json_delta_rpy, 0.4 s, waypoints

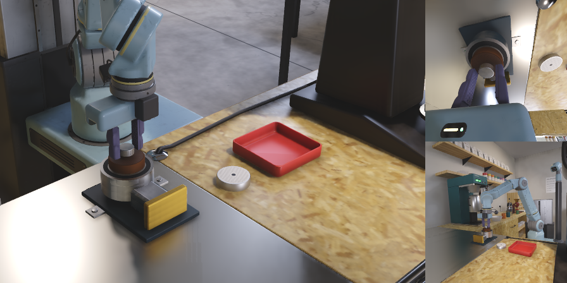R 478 -244 1020, 0 0 -100, 0 100 0, 34. Camera 1244 -851 1597, -60 62 -51, 70 71 3

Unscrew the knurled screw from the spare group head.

{"arm": {"position": {"x": 12.1, "y": -4.7, "z": 0.1}, "rotation": {"roll": 0.1, "pitch": 0.0, "yaw": -49.2}}}
